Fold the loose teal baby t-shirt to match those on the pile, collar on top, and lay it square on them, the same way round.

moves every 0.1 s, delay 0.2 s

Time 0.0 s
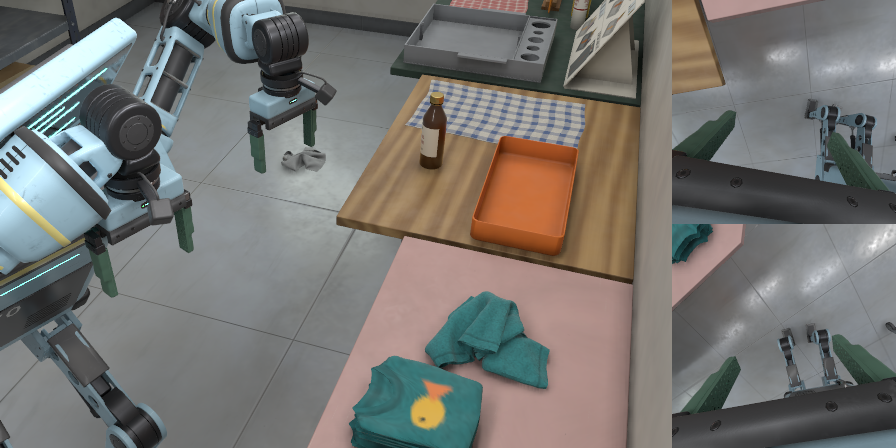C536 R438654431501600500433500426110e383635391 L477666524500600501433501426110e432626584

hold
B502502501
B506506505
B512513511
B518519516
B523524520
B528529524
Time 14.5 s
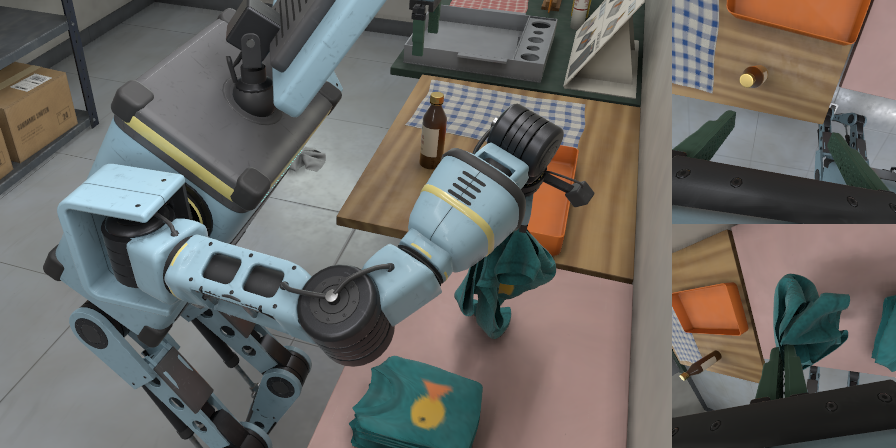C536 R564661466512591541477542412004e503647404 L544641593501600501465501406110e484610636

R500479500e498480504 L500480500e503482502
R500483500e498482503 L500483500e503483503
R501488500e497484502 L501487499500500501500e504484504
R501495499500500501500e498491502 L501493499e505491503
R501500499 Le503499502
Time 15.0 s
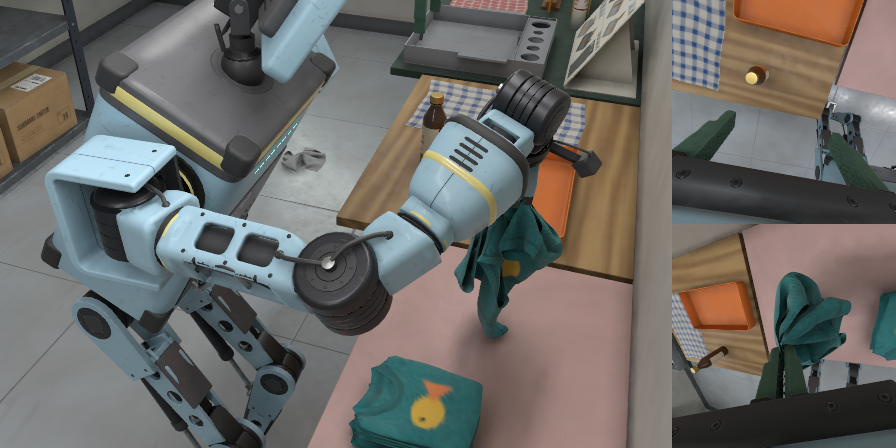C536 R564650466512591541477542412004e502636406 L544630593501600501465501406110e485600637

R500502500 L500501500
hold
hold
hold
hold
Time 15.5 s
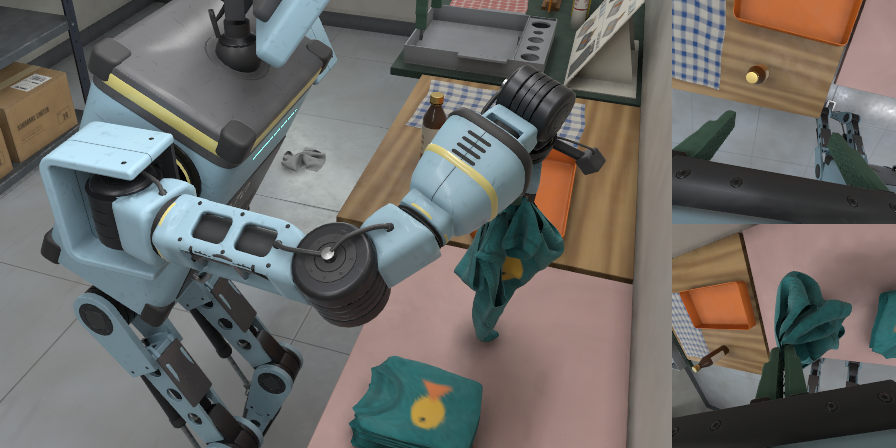C536 R564649466511591541477542412004e501635406 L544629593500600501465501406110e487598638

hold
hold
hold
hold
hold
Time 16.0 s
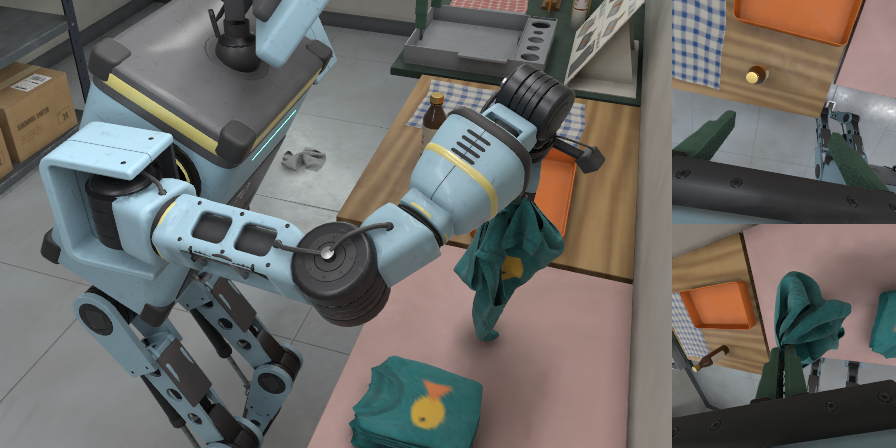C536 R564649466511591541477542412004e501634406 L544629593500600501465501406110e487598638

hold
R500499499500504501500
R501498498500508501500
R501497497500512501500
R501497497500515502500
R501497497500517503500
R501497497500518503500
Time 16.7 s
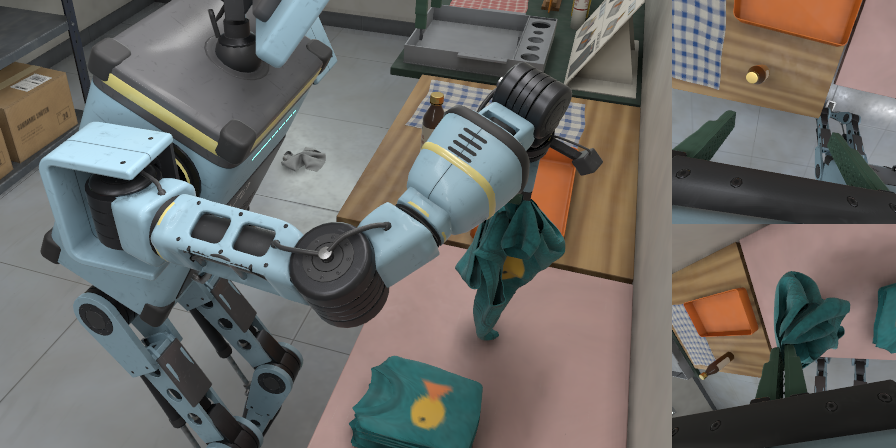C536 R564648465514591539467542415004e501634405 L544629593500600501465501406110e487598638

R501497496500518502500
R501497496500517502500
R501496497500517503500
R501496497499517503500
R501497497499517502500
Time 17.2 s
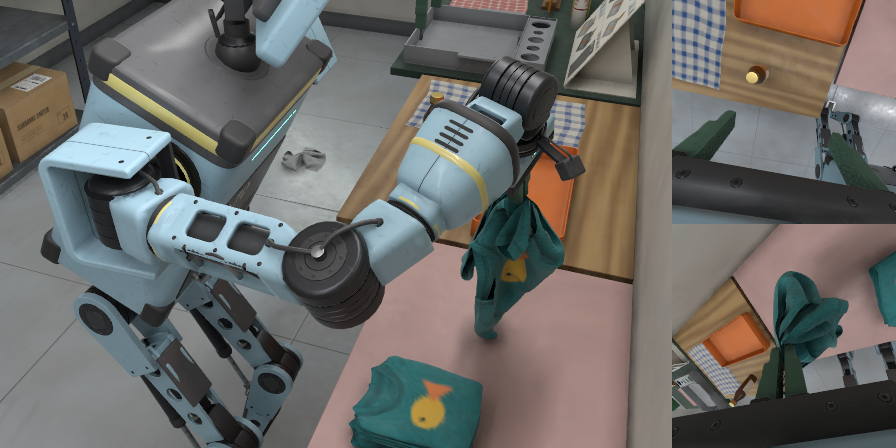C536 R565647463522592534439540431004e499632403 L544629593500600501465501406110e487598638

R501497497500517502500
R501497496500517502500
R501497496500517503500
R500497497500517503500
R500496497499518502500
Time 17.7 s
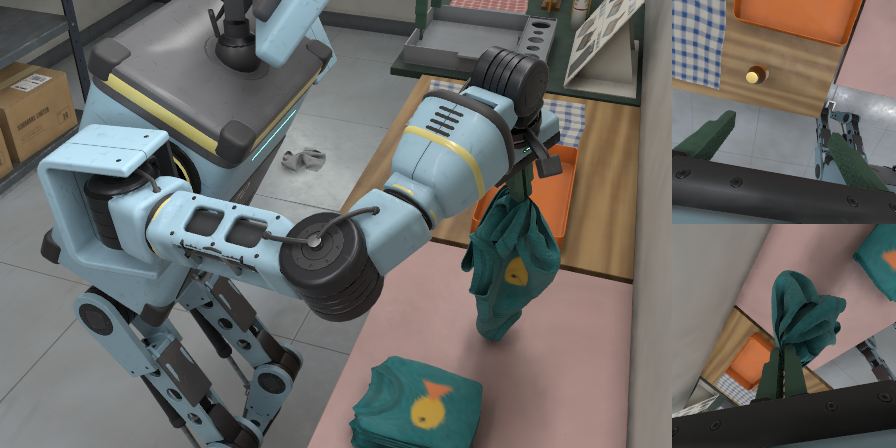C536 R566645462527593525419536454004e498629403 L544629593500600501465501406110e487598638

R501496496499518502500
R501497496500517503500
R501497497500517503500
R501497497500517502500
R501497496500517502500
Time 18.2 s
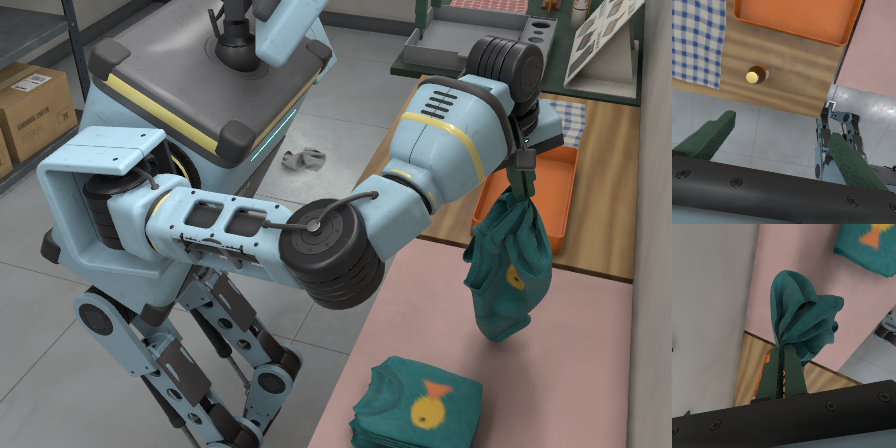C536 R566643460529594515407532484004e499625405 L544629593500600501465501406110e487598638

R501497496500517503500
R501497497499518503500
R501497497499518502500
R501497496500517502500e500489505
R501496496500517502500e499484506
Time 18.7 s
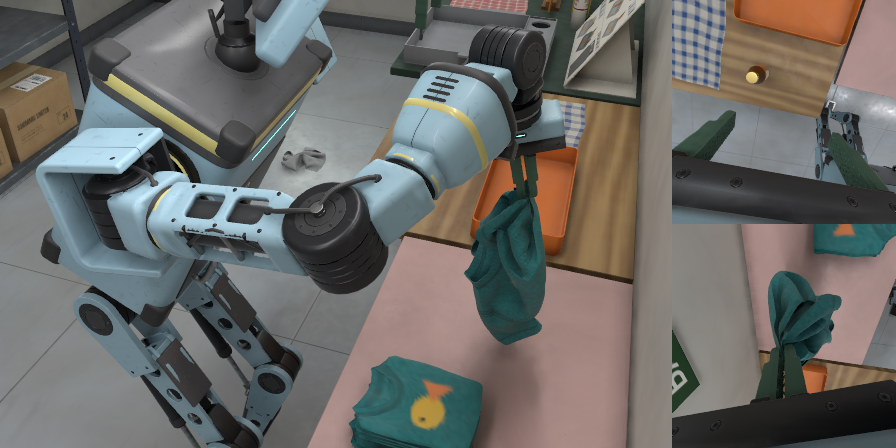C536 R566642458528596505405527515004e500621408 L544629593500600501465501406110e487598638

R501496497500517502500e499484507
R501498497500517502500
R501496497500517502500e500488508
R501497496500517503500e500487509
R501497496500517503500e500489509
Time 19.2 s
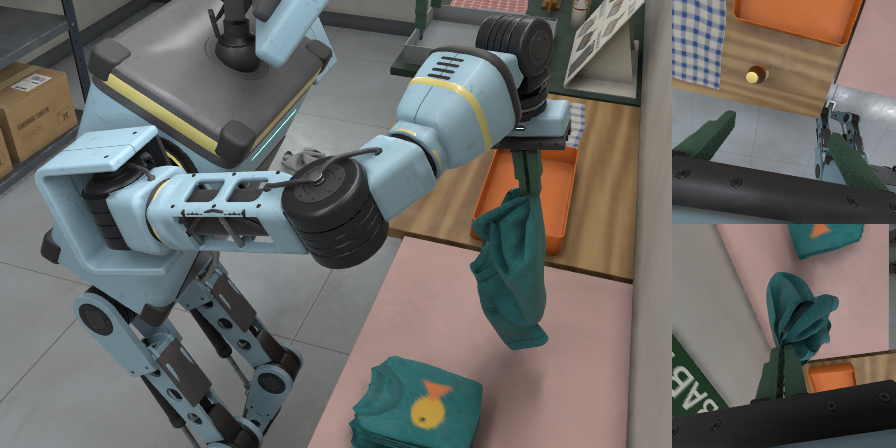C536 R567640456525597496414524545004e500615411 L544629593500600501465501406110e487598638

R501497497499517502500e500488510
R501496497499518502500e499486511
R501496497500517502500e500488511
R501497496500517502500e500489511
R501497496500517502500e500490511
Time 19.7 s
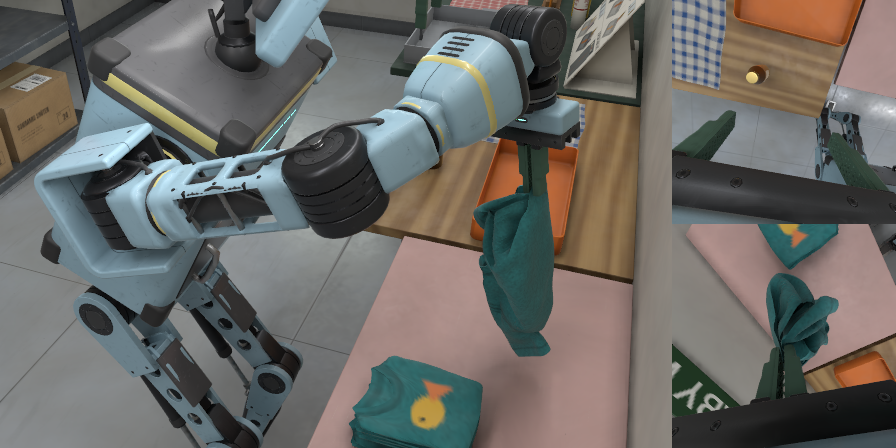C536 R568638454518598489432520571004e499608416 L544629593500600501465501406110e487598638

R501496497500517503500e501492513
R501497497500517503500
R501498497499514502500
R500498498500510501500
R500499499500505500500
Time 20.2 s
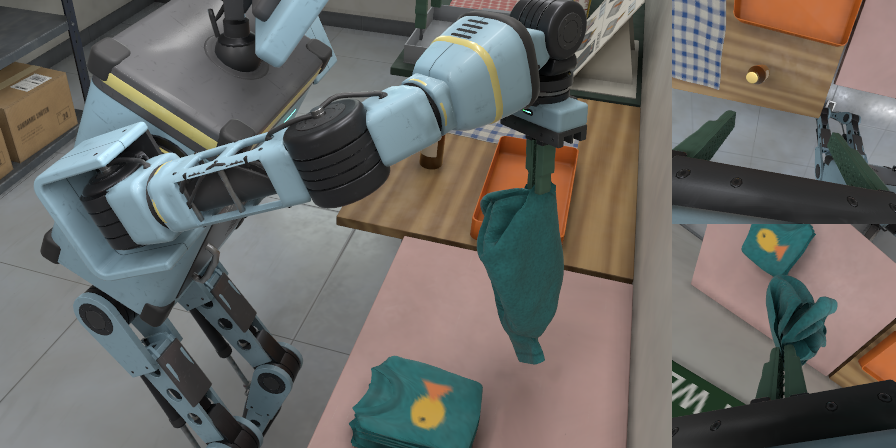C536 R568637452509598485457517589004e500604423 L544629593500600501465501406110e487598638

hold
hold
hold
hold
hold
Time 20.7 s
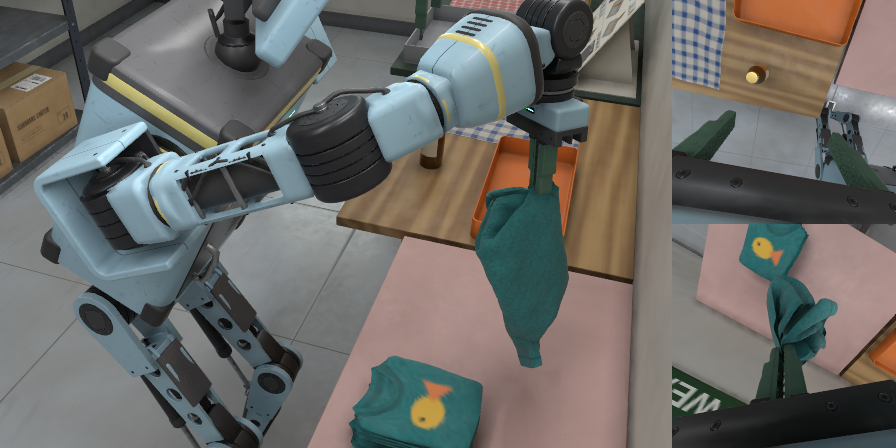C536 R568636452507598484466518592004e500604424 L544629593500600501465501406110e487598638

R499495500 L500496500
R499485500e499492503 L499487501e501494502
R499475501500500499500e498485505 L498478501500500499500e501486504
R499471501e497479506 L498474501e500479503
R499476501e497480508 L499476500e499477502
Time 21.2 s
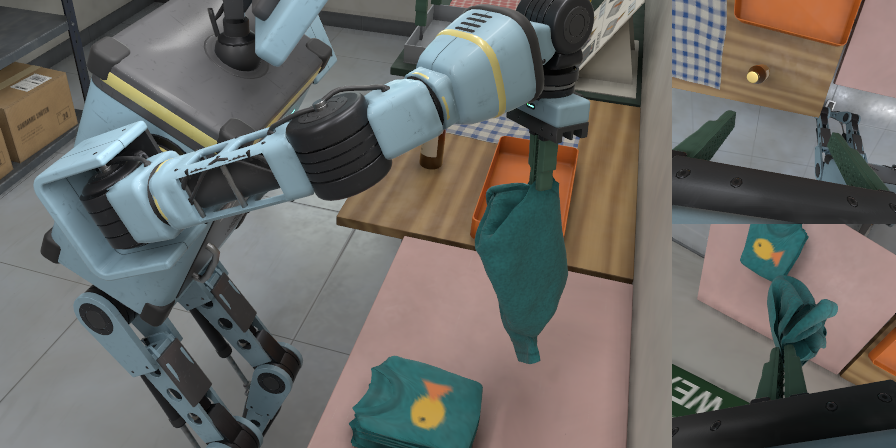C536 R568633451506598484466518592004e500602425 L544626593500600501465501406110e487597638

R500480500e497481508 L500479500e499477501
R501487499e497485508 L502485499e500479502
R502497499500501501500e499491506 L503494499500500501500e502483502
R503504500 L502501499e503492501
R502505500 Le502500501
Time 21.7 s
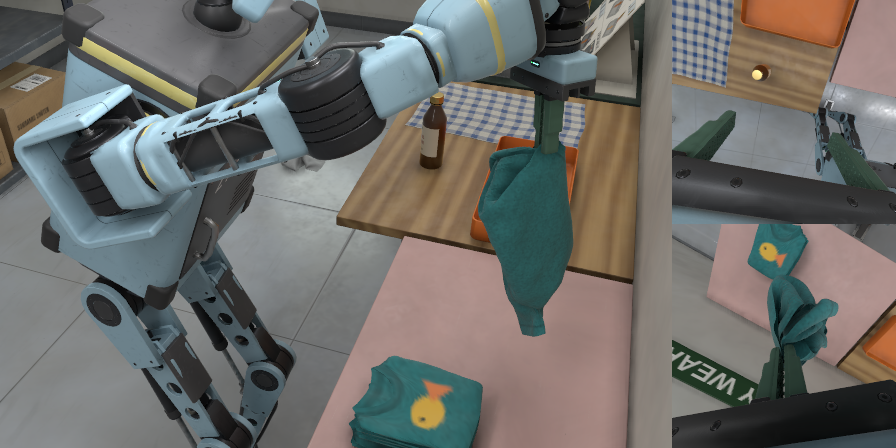C536 R568620452507598483466518592004e498592429 L543614593501600501465501406110e487585639

hold
hold
hold
L500499500
hold
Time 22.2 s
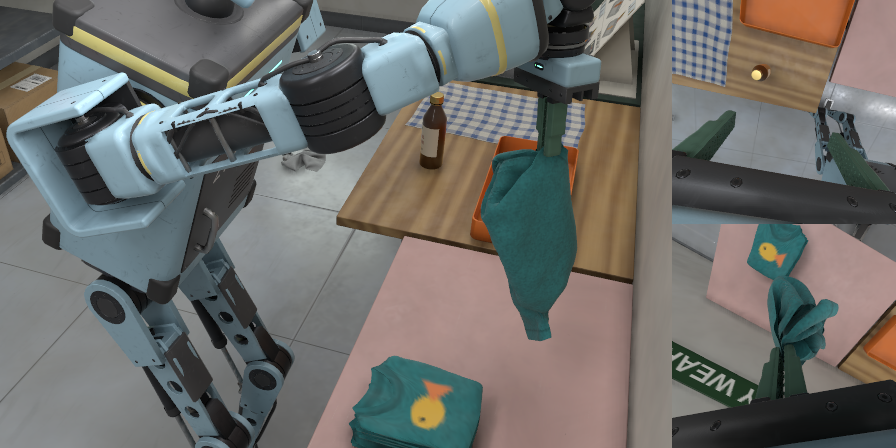C536 R568621452506598484466518592004e499591430 L544614593500600501465501406110e488583640

L502501500
L505503501498499498500
L509507501496498496500
L513512502495497495500
L519515501493496494500e501517508
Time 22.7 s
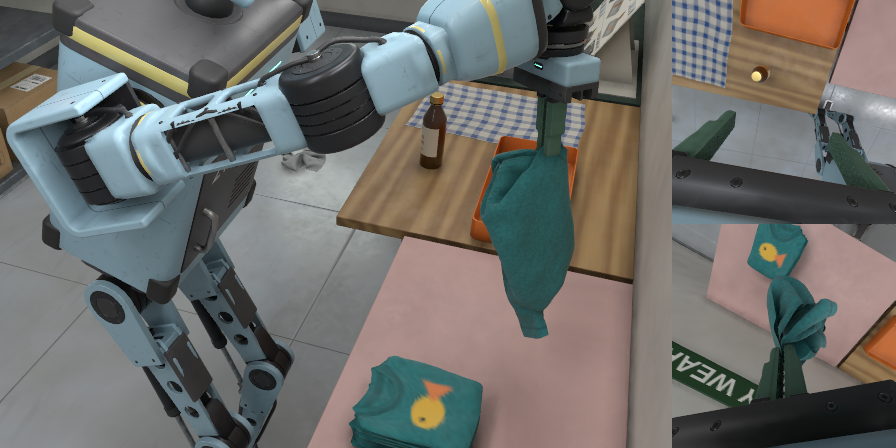C536 R568621451506598484466518592004e498591430 L545615593501600500466500406110e488584640

L523518499492495492500e502520508
L527520496491495490500e504526510
L531522492489496489500e508531510
L534523488488497488500
L537525481487498486500e513538506
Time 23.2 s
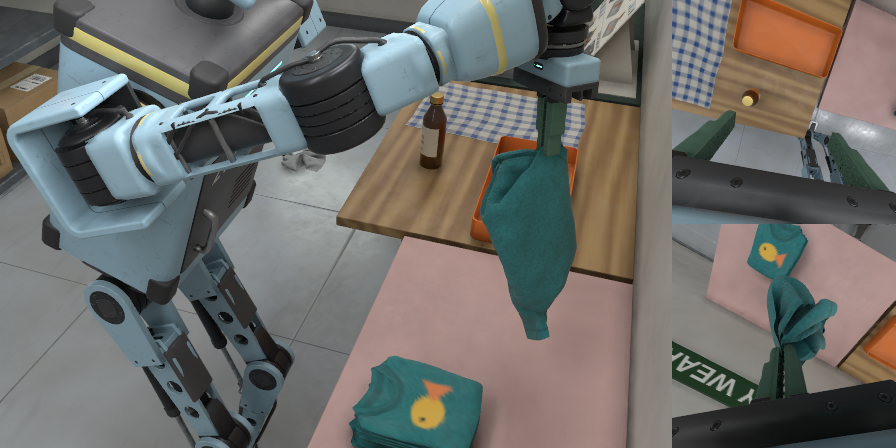C536 R568621452506598484466518592004e499591430 L556624593515598487473491404110e490595645

L539523472486499485500e517540503
L539519464485500485500e522539498
L536515456486502484500e524534495
L532511448486504484500e527533490
L528505442487506483500e528527487
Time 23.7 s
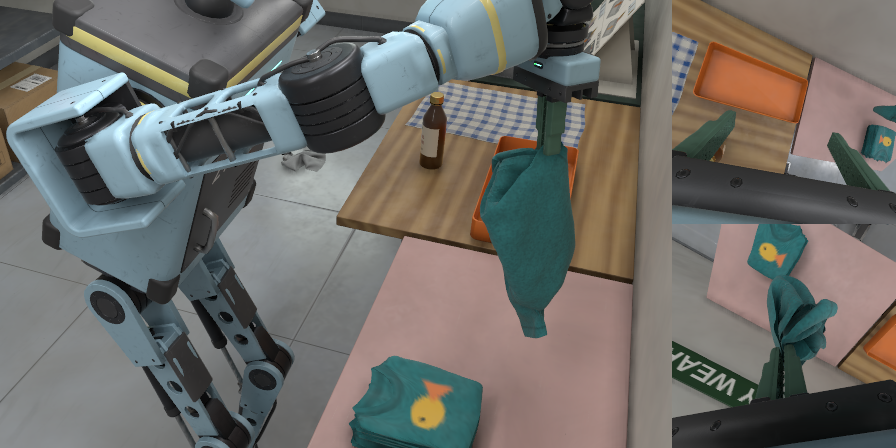C536 R568621452506598483466518592004e498591430 L576636581539585464471474408110e499615647

L521502437488507483500e528523484
L514497433489509483500e529520481
L506495434491511483500e527514480
L498493436493512483500e525509481
L490492438494513484500e524506480
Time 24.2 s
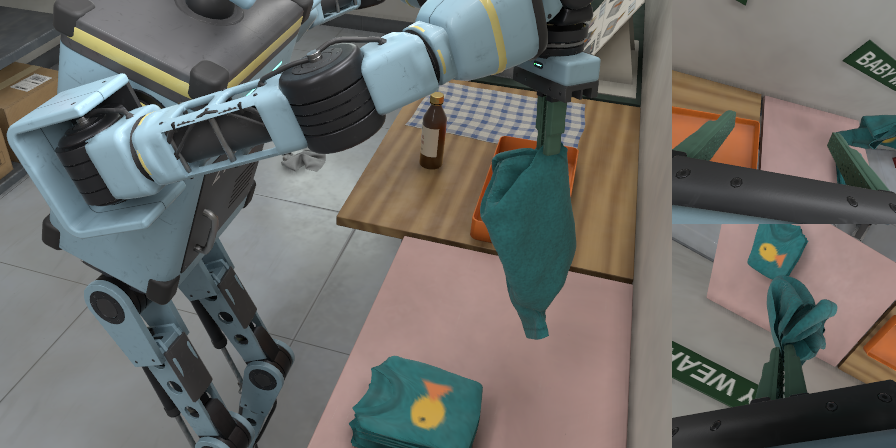C536 R568621452506598483466518592004e498591430 L590639549555559441451466420110e515630639

L484492441494513484500e522503480
L479490444495514485500e520499481
L474493447496515486500e519498480
L471492452496515487500e517496482
L469495458497514488500e515494483
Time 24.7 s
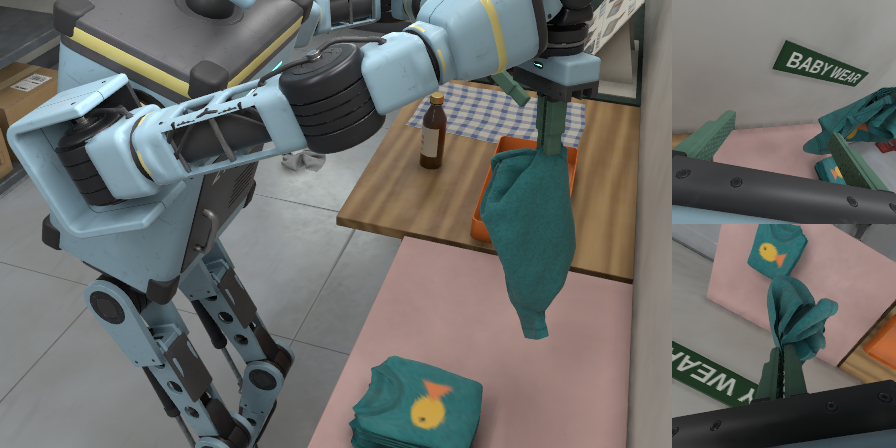C536 R568621452506598483466518592004e499591430 L585635515552535423425476438110e528633627

L469496464498514490500e513494485
L470496470498513491500e511493486
L473499475498511492500e509494489
L476499480499509494500e508494490
L481499486500507496500e506495492
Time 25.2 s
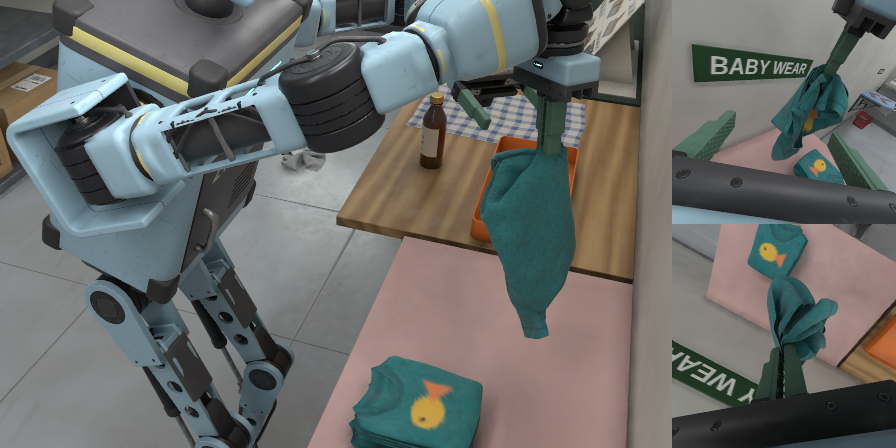C536 R568621452506598483466518592004e498591430 L569632493536521409408492462110e536630618

L486501490500506497500e504497495
L492500495499504498500e502497496
L497500498
L500501500500500500500
hold
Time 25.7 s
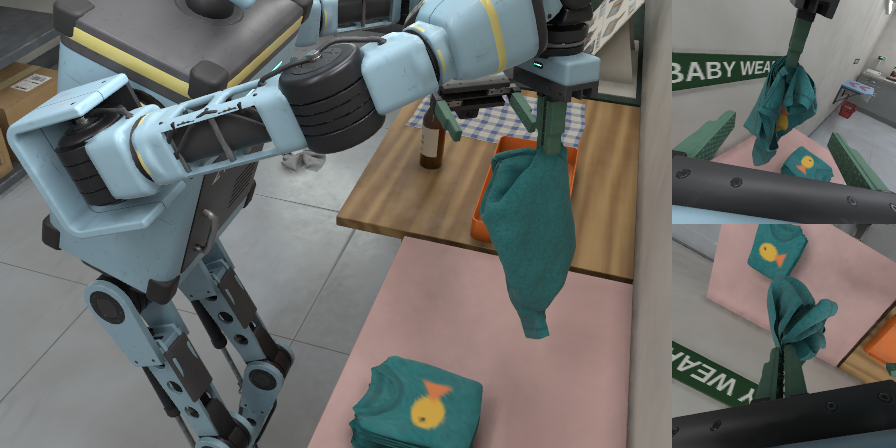C536 R568621452506598483466518592004e498591430 L560632486526517405404500474110e539628614

L500500500
hold
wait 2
L500500499500500500460
L498498495500500500460
L497496489500500500460
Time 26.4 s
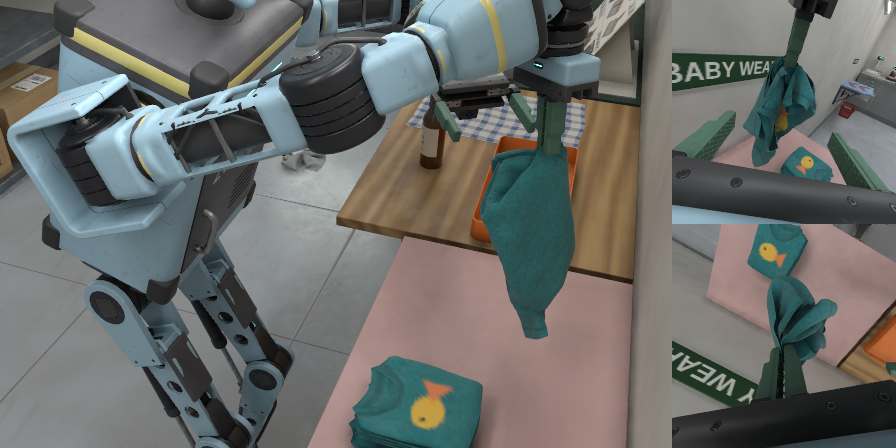C536 R568621452506598483466518592004e499591430 L560632485526517405404500474110e539628614

L496494482500500500469
L495493477
L496495475
L498496475
L499498476
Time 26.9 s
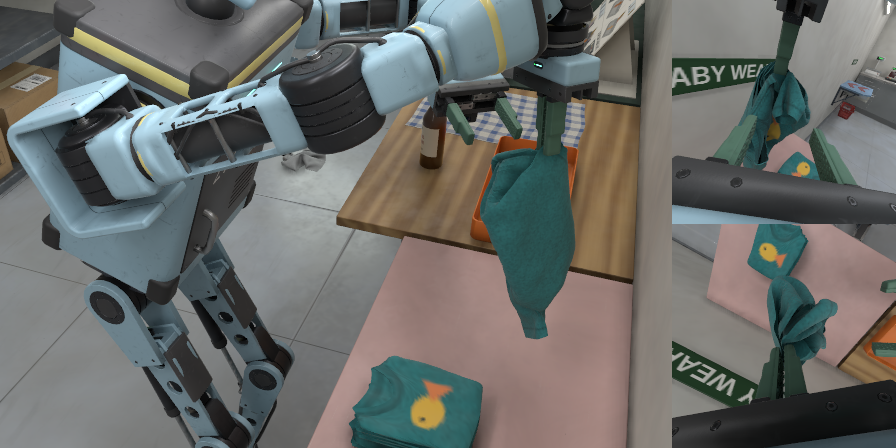C536 R568621452506598483466518592004e499591430 L558630477526517405403500474064e543629607

L500500476
L503502476
L506504477
L506505481
L505504487
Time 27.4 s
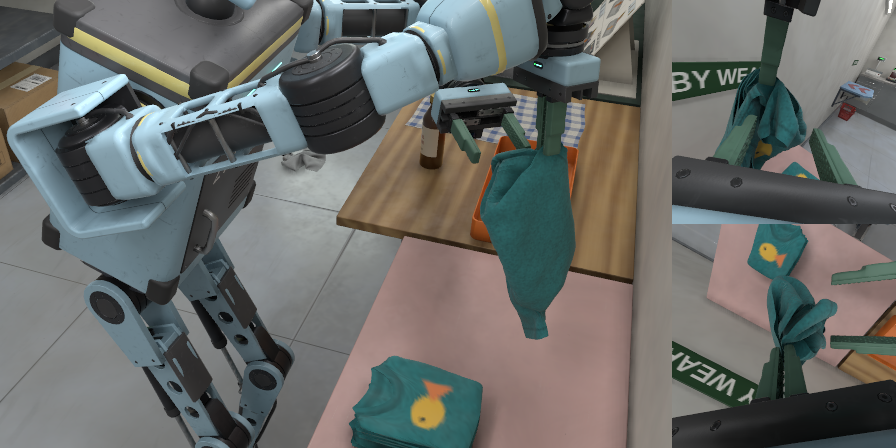C536 R568621452506598483466518592004e499591430 L558629463526517405404500474064e548631593

L503501494
L501500498
Le500495500
hold
hold
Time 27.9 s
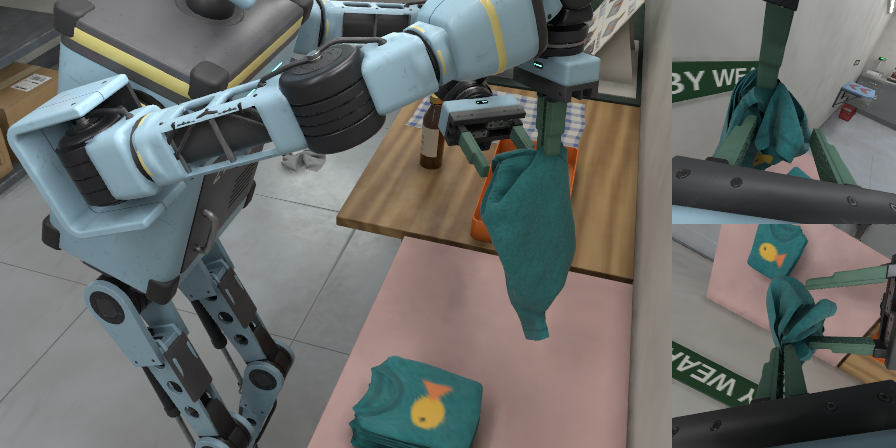C536 R568621452506598483466518592004e499591430 L560631458526517405404499474064e550633586

hold
hold
hold
hold
hold
hold
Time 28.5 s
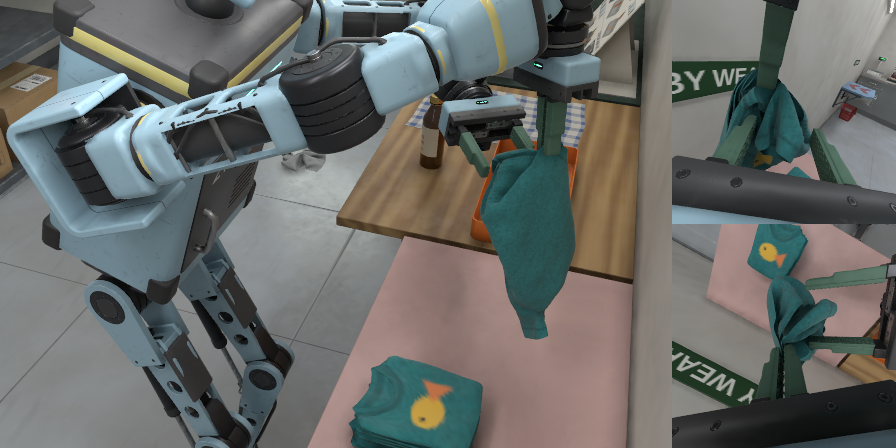C536 R568621452506598483466518592004e499591430 L560631458526517405404500474064e549632587

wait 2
L499500500500500500460
L499500500500500500460
L498501500500500500460
L498501499500500500460
L498500499500500500490
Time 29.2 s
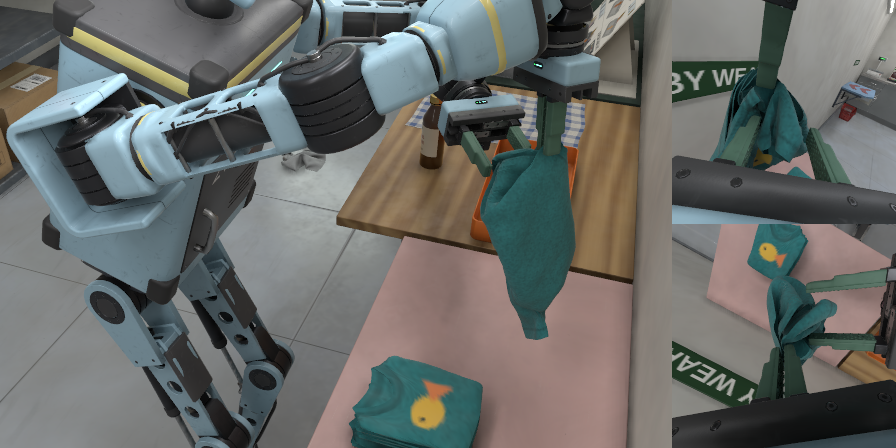C536 R568621452506598483466518592004e498591430 L560631458526517405404500474048e549632587

L499500499500500500490
L498501500500500500493
L498501500500500500492
L499500500500500500495
hold
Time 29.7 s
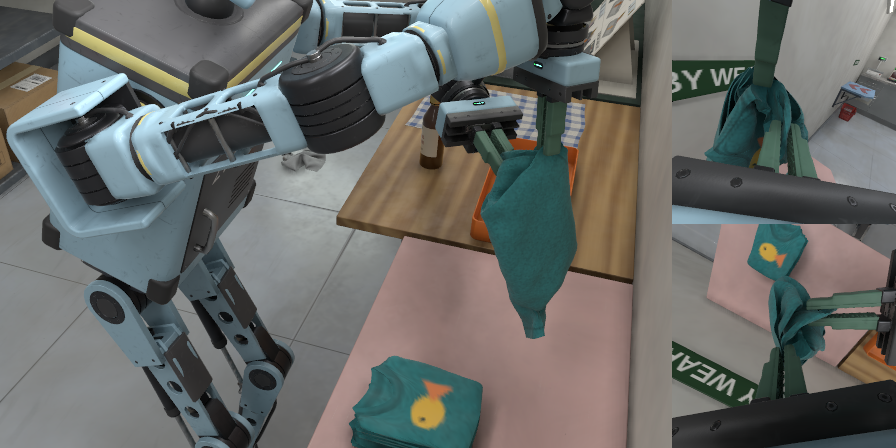C536 R568621452506598483466518592004e498591430 L559631458526517405404500474006e549632586

hold
hold
hold
hold
hold
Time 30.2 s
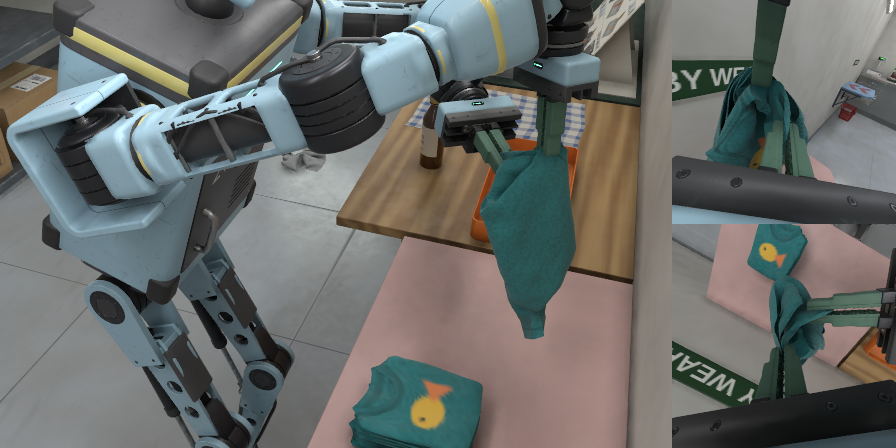C536 R568621452506598484466518592004e499591430 L559631458526517405404500474005e549633586

hold
hold
hold
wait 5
R500500500500500500540
R500500500500500500540
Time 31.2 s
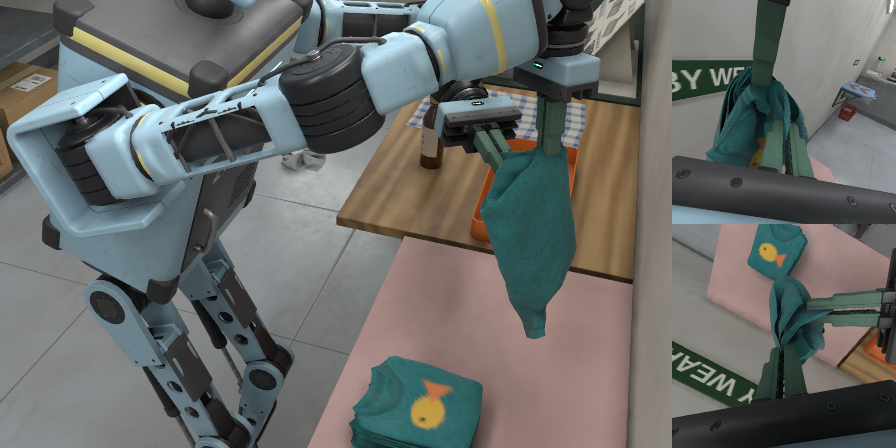C536 R568621452506598484466518592004e499591430 L559631458526517405404500474005e549633586

R500500500500500500540
R500500500500500500529 L500500500
hold
hold
hold
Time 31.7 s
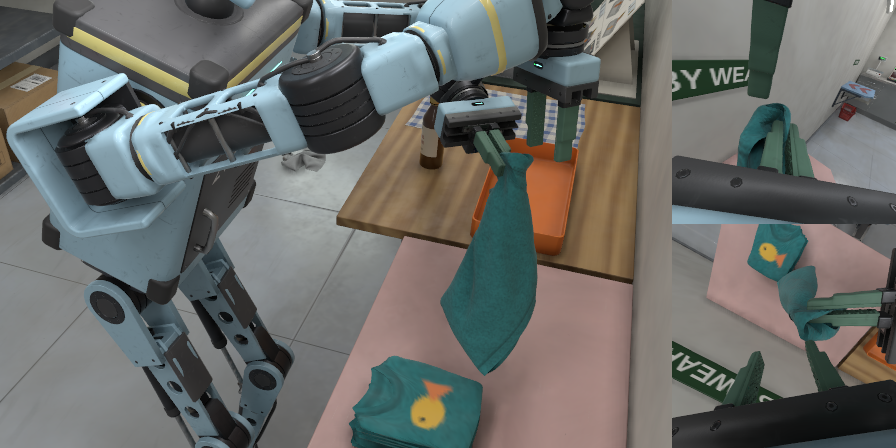C536 R568621452506598484466518592050e498591430 L559631458526517405404500474005e549632586

hold
hold
R499494492 L501500502
R497488483e494490493 L502500505
R494487477502499498500e488489479 L503499508501500500500
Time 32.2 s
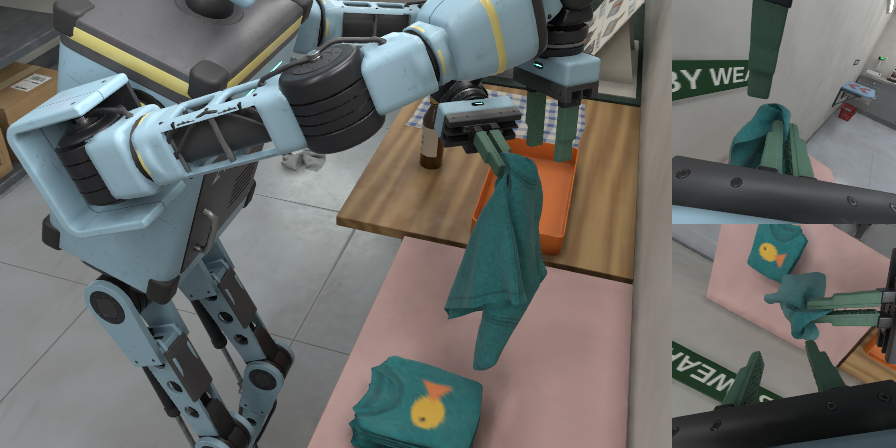C536 R568621451506598483466518592050e498591430 L559631458526517405404500474005e549633586

R492491474504497495500e484495464 L504497510502500500500
R488497472506496492500e479501451 L505493510504500501500
R485503474508496490500e473506445 L506489510505500501500
R482504477508495489500 L506484510504500501500
R480505480508495488500 L507481510504500501500
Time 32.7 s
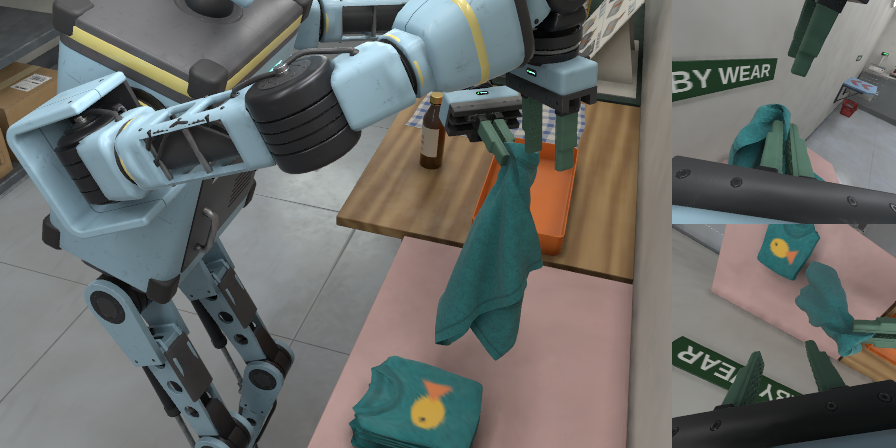C536 R564617438516598490463515592050e491588415 L561629463526521406404500474005e549627591

R480506482508495488500 L509478510505500501500
R480508484509495489500 L509476509505500502500
R482509488509495489500e469526465 L509476508505500502500
R484510493509495489500 L509478508505499501500
R486511498508495490500 L508481508504499501500
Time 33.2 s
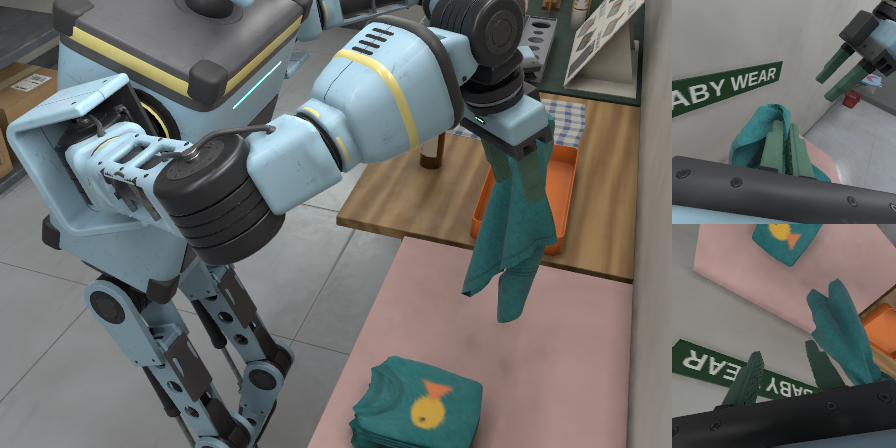C536 R553620428538592508457510590050e473596389 L565618468525530408403500474005e547610595

R488513501508494490500 L508483507504500501500
R490517504509494490500 L508484506504500501500
R490523505510494490500 L508484505503500501500
R491529506510494490500 L509485505503500501500
R492533508510494490500 L509486505503499501500
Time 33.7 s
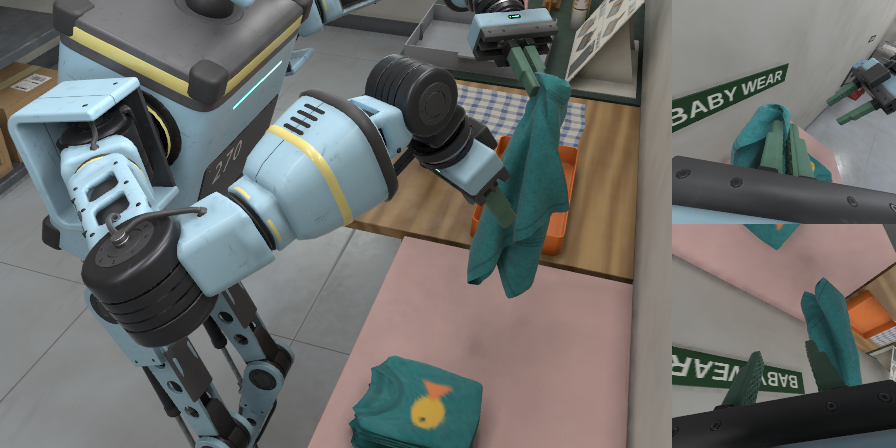C536 R546628428554580526450505586050e457610376 L569608472524537410403500474005e544601596

R492537511510494490500 L509487504503499501500
R492540513509494490500 L509487503504500501500
R493545516509494489500e479524496 L510487503504500501500
R495545517509494490500e484522498 L509488502503500501500
R496537516508495492500 L508491502502500501500
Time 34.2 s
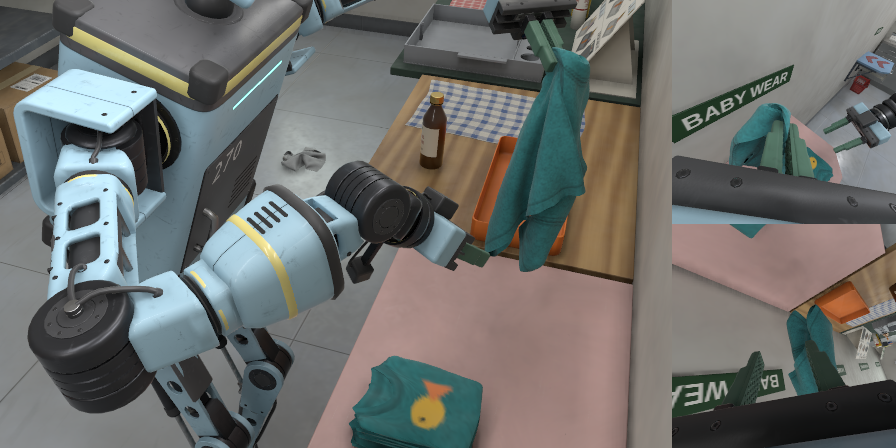C536 R541648434563562546441501580050e443625370 L574600474523544413403500474005e544598594

R498527513506497494500 L506493501502500500500
R499515507
R499505503501499499500
hold
hold
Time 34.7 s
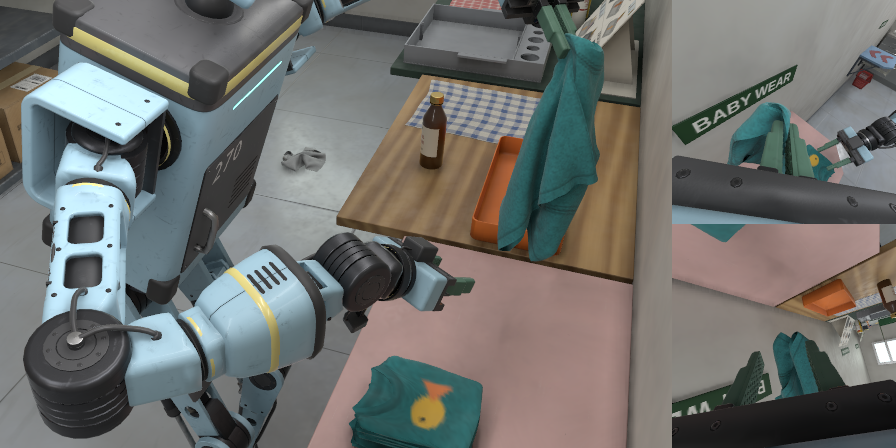C536 R540663440566550556436500577050e438634370 L577596475523547415403500474005e544596591

hold
hold
hold
hold
hold
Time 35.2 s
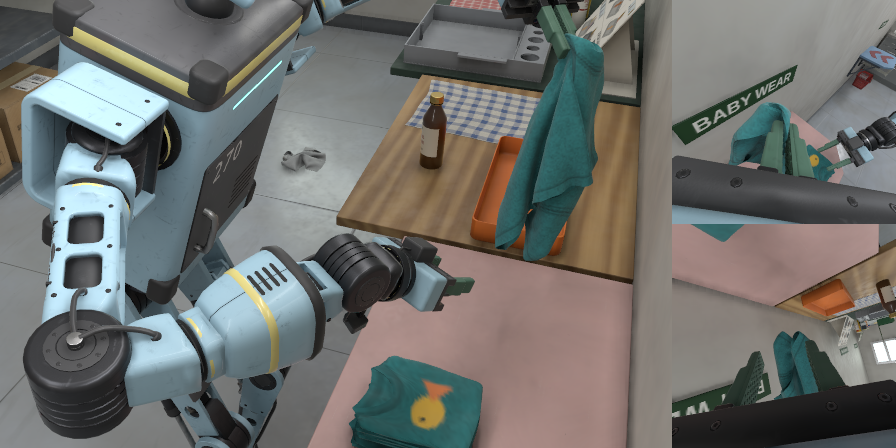C536 R540663440566549556435500576050e438634370 L577596475523547415403500474005e544596591

hold
hold
hold
hold
hold
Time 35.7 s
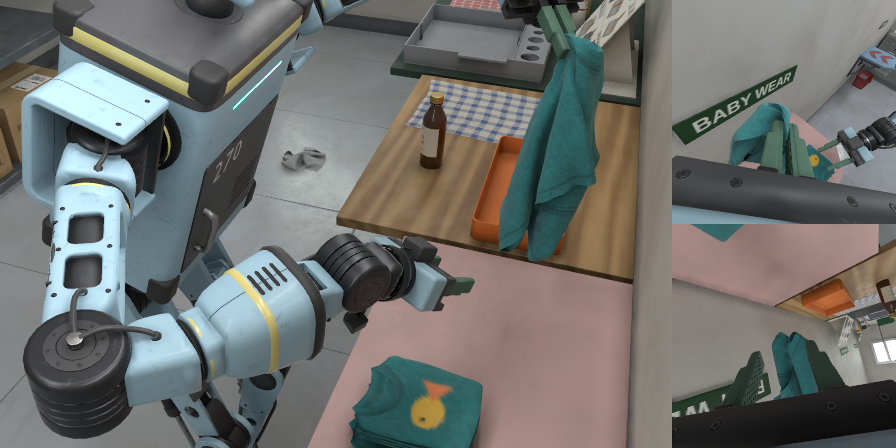C536 R540663440566550556435500576050e438634370 L577596475523547415403500474005e544596592

hold
hold
hold
hold
hold
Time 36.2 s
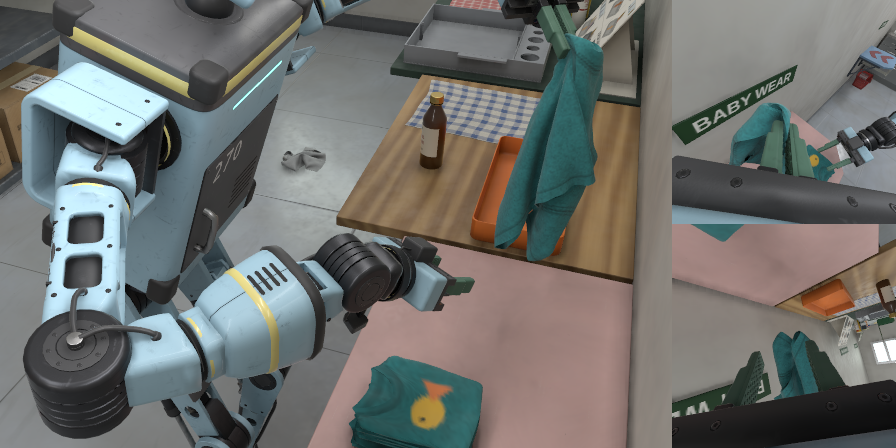C536 R540663440566550556435500576050e438634370 L577596475523547415403500474005e544596592

hold
hold
hold
hold
hold
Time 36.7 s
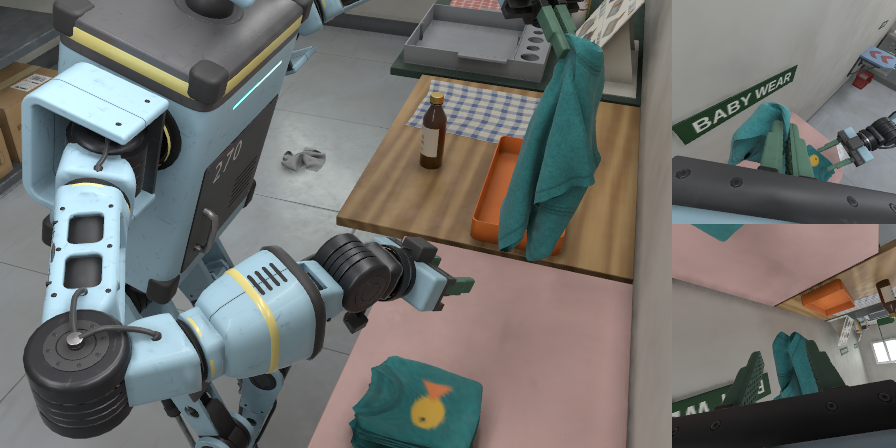C536 R540663440566550556435500576050e438634370 L577596475523547415403500474005e544596592

hold
hold
hold
hold
hold
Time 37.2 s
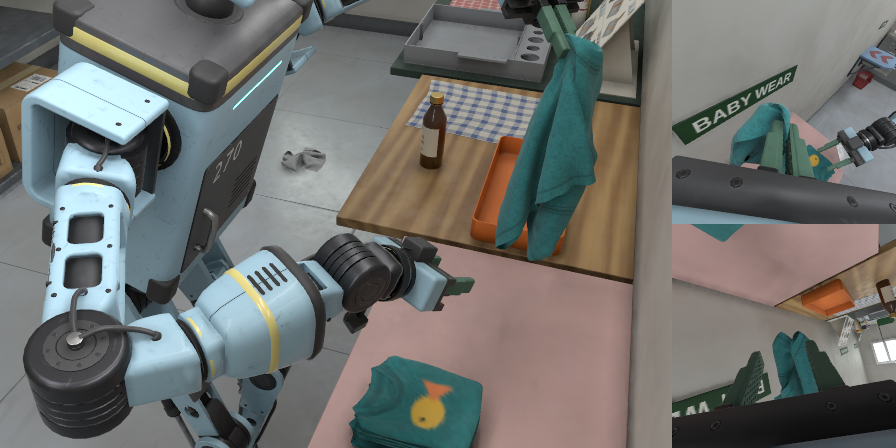C536 R540663440566550556435500576050e438634370 L577596475523547415403500474005e544596592

hold
hold
hold
hold
hold
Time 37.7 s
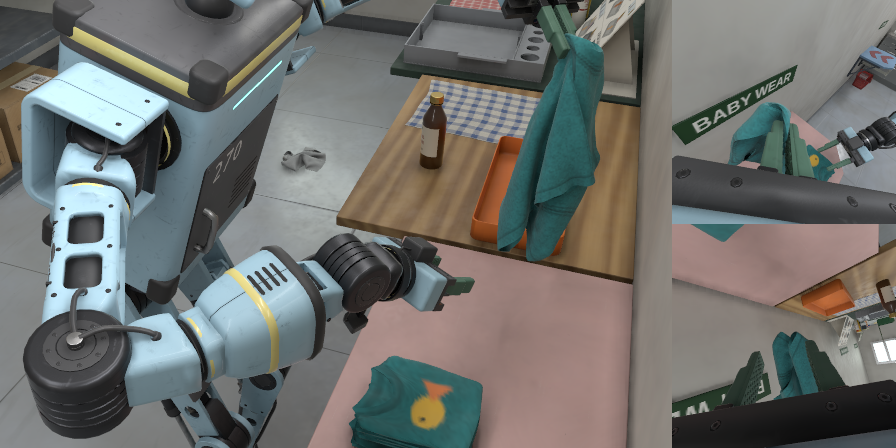C536 R540663440566550556435500576050e438634370 L577596475523547415403500474005e544596592

hold
hold
hold
hold
hold
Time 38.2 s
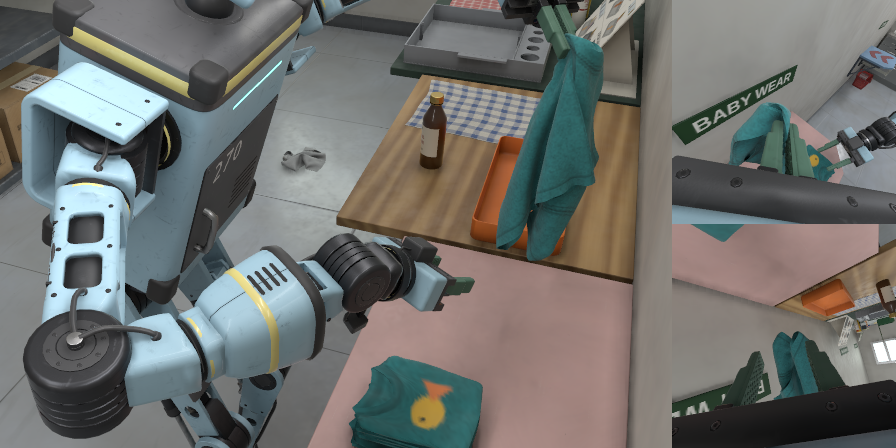C536 R540663440566550556435500576050e438634370 L577596475523547415403500474005e544596592

R502501502502498499494
R505502505504496497500
R509504508506494495500
R511504509508492494500
R512505510510491493500
R512505510510492493500
